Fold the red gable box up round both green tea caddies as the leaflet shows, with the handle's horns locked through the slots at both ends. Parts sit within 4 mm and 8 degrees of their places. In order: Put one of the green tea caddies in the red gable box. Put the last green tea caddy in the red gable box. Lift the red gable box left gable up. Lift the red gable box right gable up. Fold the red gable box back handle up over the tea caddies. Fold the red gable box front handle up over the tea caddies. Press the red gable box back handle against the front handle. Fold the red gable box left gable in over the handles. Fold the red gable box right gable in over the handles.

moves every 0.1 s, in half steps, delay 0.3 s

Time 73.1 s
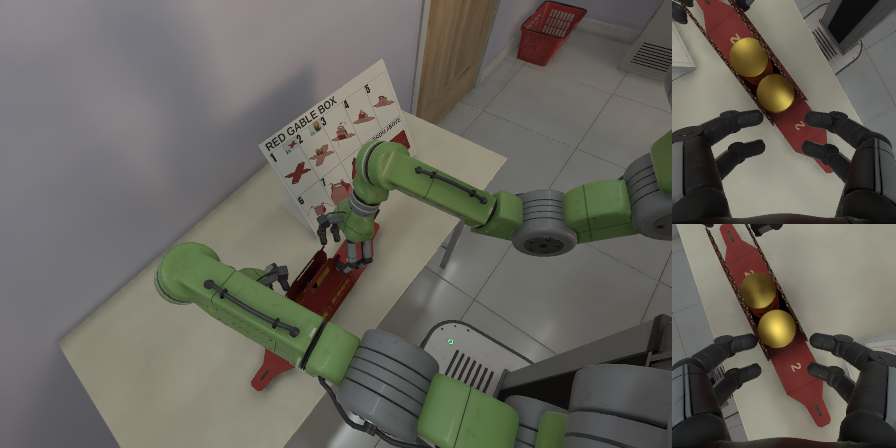C558 R484665330460588476449500586052t519466633i518534633m482534634r482466633e580635325 L457663301532594510528501404040t519528630i518471631m482472631r482528631e505608259

R492498495500466502500t499500501
R494498495500470500500
R496498496500476500500t499500500
R496498498500486500500
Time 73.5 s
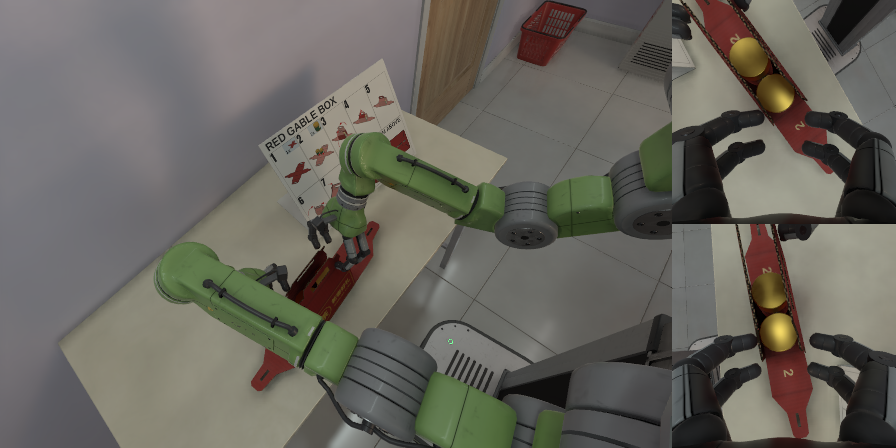C558 R481665329467588466428500570052t519466633i518534633m482534634r482466633e573633328 L457664301533594510528500404039t519528630i518473631m482472631r482528631e505607259

hold
hold
R504500498500500500500t500501500
Li500499500
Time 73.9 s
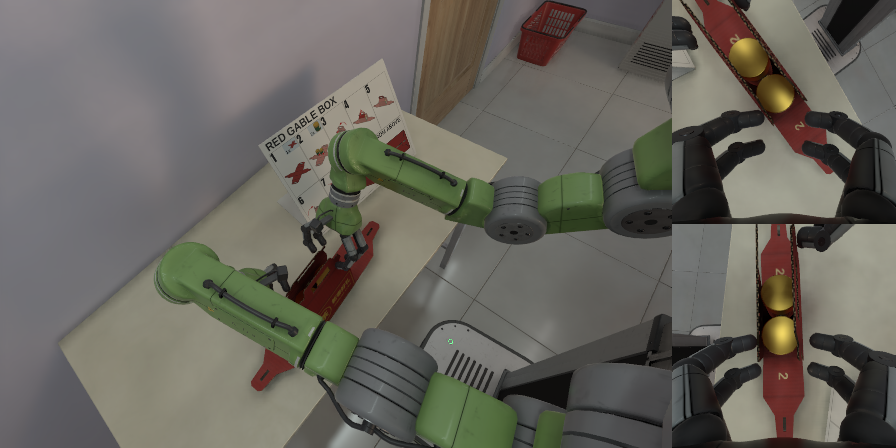C558 R480665329473588462419500558052t518466634i518534633m482534634r482466633e569631330 L457664301533594510528500404039t519528630i518473631m482472631r482528631e505607259

hold
hold
hold
hold
Rt500501499
